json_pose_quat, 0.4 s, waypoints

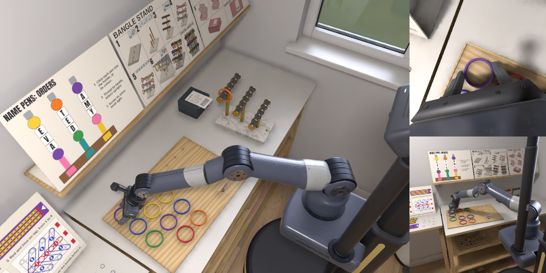R 706 438 823, 41 30 -86, 60 -80 0, 67. Base. Camera 90 815 2078, 34 -54 -77, -85 -53 0
{"arm": {"position": [0.706, 0.438, 0.823], "rotation": [0.080, -0.916, -0.303, -0.250], "gripper": 0.067}, "base": [0.000, 0.000, 0.000]}

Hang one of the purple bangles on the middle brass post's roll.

{"arm": {"position": [0.692, 0.391, 0.853], "rotation": [0.029, -0.918, -0.334, -0.213], "gripper": 0.057}}
